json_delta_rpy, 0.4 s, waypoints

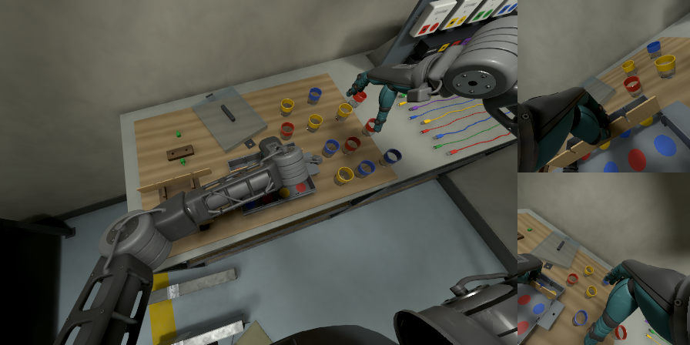R 445 -375 326, 0 1 -100, 100 0 0, 96, tips 15 -12 123, 21 106 124, 4 106 125, -13 107 122. L 494 -170 112, 8 -3 -100, -100 -2 -8, 0, tips 15 -39 124, 24 -51 126, 6 -52 126, -10 -43 56. Base. Camera 216 -20 699, 38 -14 -91, -34 -94 0

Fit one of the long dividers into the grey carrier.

{"right": {"position": {"x": 0.0, "y": 0.1, "z": 0.1}}, "left": {"position": {"x": 0.0, "y": 0.4, "z": -11.4}, "rotation": {"roll": -0.1, "pitch": 0.1, "yaw": 0.0}, "thumb": {"thumb_x": 1.7, "thumb_y": -14.6, "thumb_z": -5.6}, "index": {"index_x": -2.1, "index_y": 7.7, "index_z": -3.1}, "middle": {"middle_x": -0.5, "middle_y": 7.0, "middle_z": -4.4}, "ring": {"ring_x": 0.0, "ring_y": -0.1, "ring_z": 0.0}}}
